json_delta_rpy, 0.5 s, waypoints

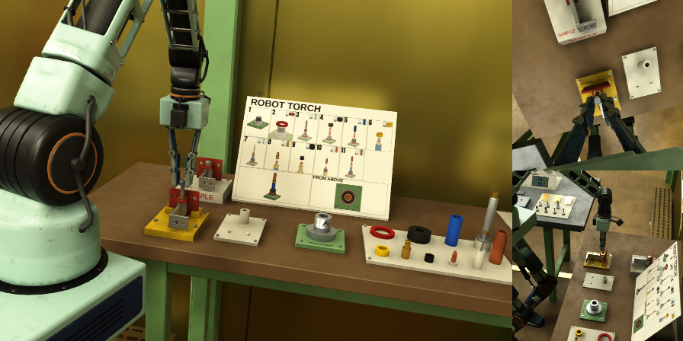R 519 110 116, 1 0 -100, 26 -96 0, 17. Camera -369 -448 472, 88 37 -30, 41 -91 9

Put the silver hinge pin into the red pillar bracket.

{"arm": {"position": {"x": 0.0, "y": 0.0, "z": -5.4}, "grip": 0.06}}
